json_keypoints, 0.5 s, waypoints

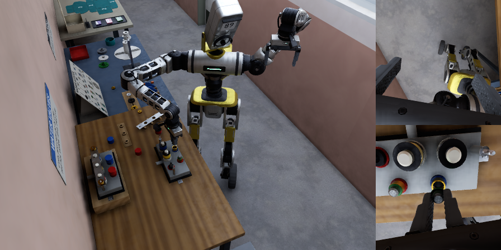R 422 -178 967, 0 0 -100, -78 -62 0, 17. L 274 297 1380, 0 0 -100, 0 -100 0, 110. Base. Camera 1439 64 2097, -71 -12 -70, -14 99 -3
{"right": {"points": [422.4, -177.8, 1086.7, 436.5, -166.6, 966.6, 407.4, -189.6, 966.8]}, "left": {"points": [273.6, 296.6, 1500.3, 273.7, 231.5, 1380.4, 273.6, 361.5, 1380.3]}, "base": [0.0, 0.0, 0.000]}

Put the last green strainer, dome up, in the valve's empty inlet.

{"right": {"points": [422.1, -177.7, 1053.8, 435.0, -167.4, 933.7, 408.3, -188.6, 933.8]}, "left": {"points": [273.7, 296.6, 1500.3, 273.8, 231.5, 1380.4, 273.8, 361.5, 1380.3]}}
